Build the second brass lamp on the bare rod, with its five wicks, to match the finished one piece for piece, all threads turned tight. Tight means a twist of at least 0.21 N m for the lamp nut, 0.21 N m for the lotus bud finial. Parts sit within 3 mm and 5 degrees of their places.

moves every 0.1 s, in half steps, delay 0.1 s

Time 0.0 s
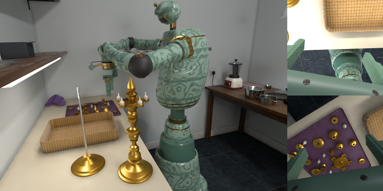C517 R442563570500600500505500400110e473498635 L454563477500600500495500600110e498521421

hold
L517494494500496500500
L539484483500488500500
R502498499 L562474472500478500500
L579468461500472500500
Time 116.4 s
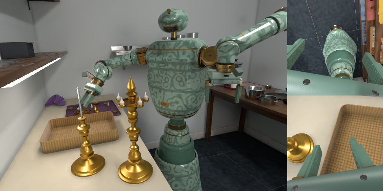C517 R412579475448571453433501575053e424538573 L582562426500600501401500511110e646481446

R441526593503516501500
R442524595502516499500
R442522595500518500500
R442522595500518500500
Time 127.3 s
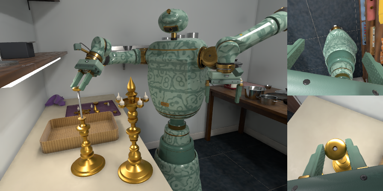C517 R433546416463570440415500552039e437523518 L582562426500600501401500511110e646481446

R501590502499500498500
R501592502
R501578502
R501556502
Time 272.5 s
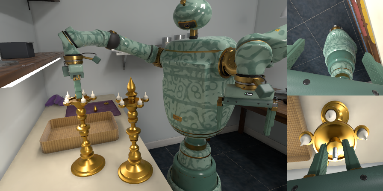C517 R434550418499600500512500401028e459495486 L570562363500600501407500536110e637480367

R503502501500612500500e501498502
R503502501500614500500
R503502501500614500500
R503502501500592500500
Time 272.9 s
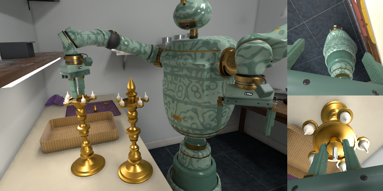C517 R434550418499600500443500418028e460493486 L570562363500600500407500536110e636480366

R503502501500548500500
hold
hold
R501498502500500500500
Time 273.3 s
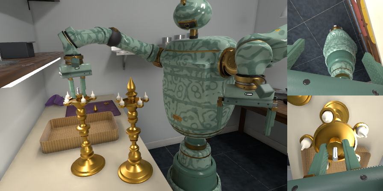C517 R434550418499600500419499441028e461491485 L570562363500600501407500536110e636480366

hold
hold
hold
R501498502500500500500
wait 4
R501498502500500500511
hold
hold
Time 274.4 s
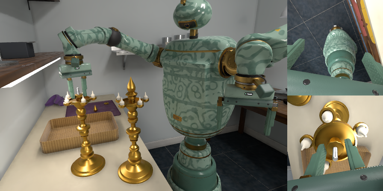C517 R434549418499600500419499441039e461491486 L570562363500600500407500536110e636480366

hold
R502500499500474500500
R502502499500432500500
R503502501500404500500
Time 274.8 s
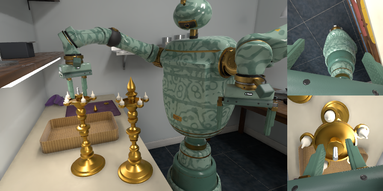C517 R435550418499600500442500418039e460493486 L570562363500600501407500536110e636480366

R501502502499394498500
R501500502500394500500
R500500500500394500500
R502498499500394500500
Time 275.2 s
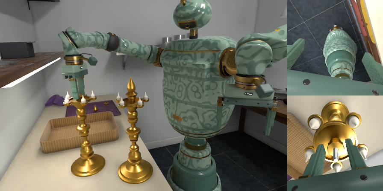C517 R435550418500600500517500401039e457499487 L570562363500600501407500536110e637480366

R500500500500394500500
R500500500500394500500
R501500502500394500500
R501498502500394500500
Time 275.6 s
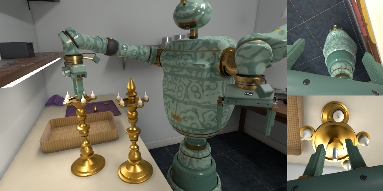C517 R435550418500600500581500442039e455505487 L570562363500600501407500536110e637480366

R500500500500394500500
R502500499500394500500
R502500499500394500500
R501498502498394501500
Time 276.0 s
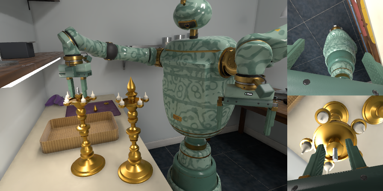C517 R435550418501600500600499507039e455510486 L570562363500600501407500536110e636480366

R501500502499394503500
R501500502501394502500
R500500500500392500500
R500498500500394500500
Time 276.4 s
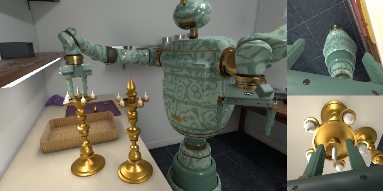C517 R435550418500600500565500576039e455515485 L570562363500600501407500536110e636480366

R500500500500394500500
R502500499500394500500e503514492
R501500502500394500500e501506497
R501498502499394503500e498502501
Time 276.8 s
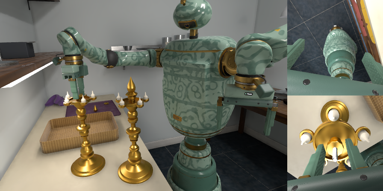C517 R435550418501600500493500600039e455519483 L570562363500600501407500536110e636480366

R501498502498394501500e499502503
R500500500500394500500e501498502
R500500500500394500500e501498502
R500498500500392500500e501500497
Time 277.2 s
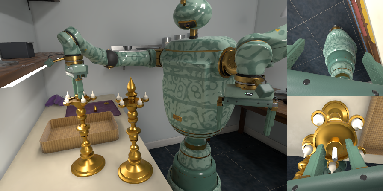C517 R435550418500600500425500566039e455518483 L570562363500600501407500536110e636480366

R501498502500394500500e501504502
R501500502498408501500e497498503
R500500500498434501500
R500498500500462500500
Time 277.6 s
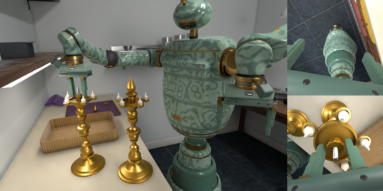C517 R435550418500600500400500502039e455519483 L570562363500600500407500536110e636480366

R502500499500484500500
hold
hold
R501498502500502500461
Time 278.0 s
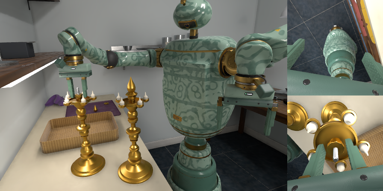C517 R435550418500600500400500499039e455519483 L570562363500600501407500536110e636480366

hold
R501498502500500500500
hold
R501500502500524500500
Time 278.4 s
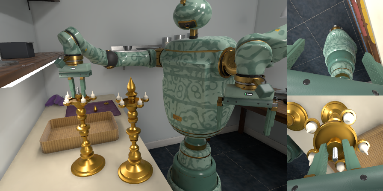C517 R435550418500600500400500499028e455519483 L570562363500600501407500536110e636480366

R503500501500568500500
R503500501500602500500
R503500501500614500500
R503500501500614500500
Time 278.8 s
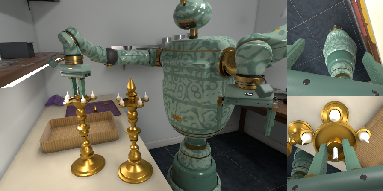C517 R435550418500600500419500559028e455514485 L570562363500600501407500536110e636480366

R503500501499614498500
R503500501499614498500
R503500501499616498500
R503500501499614498500
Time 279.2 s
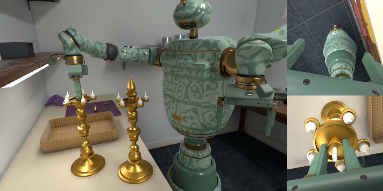C517 R435550418500600500489500599028e455509486 L570562363500600501407500536110e636480366

R503500501501614497500
R503500501501614497500
R503500501500614500500
R503500501502614499500
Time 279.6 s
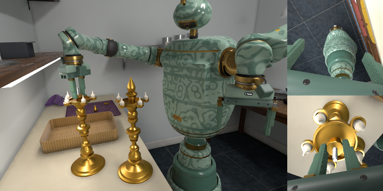C517 R435550418500600500567500575028e456503487 L570562363500600501407500536110e636480366

R503500501502614499500e511470500
R503500501502614499500
R503502501502614499500
R503502501500614500500
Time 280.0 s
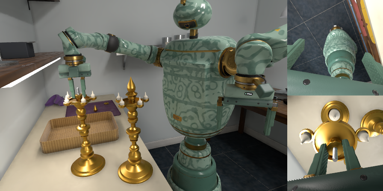C517 R434550418500600500599500490028e458497487 L570562363500600500407500536110e636480366

R503502501500614500500
R503502501500614500500e503492497
R503502501499612498500e498502501
R503502501499588498500e497506503
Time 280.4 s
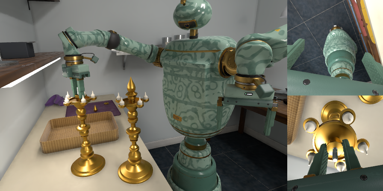C517 R434550418499600500567500426028e459495486 L570562363500600501407500536110e636480366

R503500501499546498500
hold
hold
hold
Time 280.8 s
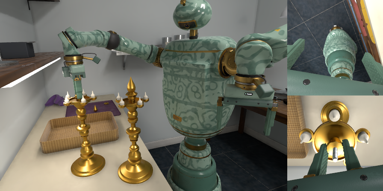C517 R434550418500600500552500414028e459495486 L570562363500600501407500536110e637480366

R503500501500524500500
R503500501500546500500e499500498
R503500501500556500500
R503500501500556500500
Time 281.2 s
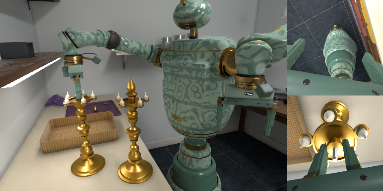C517 R434550418499600500523500403028e459495486 L570562363500600500407500536110e636480366

R503500501500544500500e500500500
R501498502500480500500e497504499
hold
hold
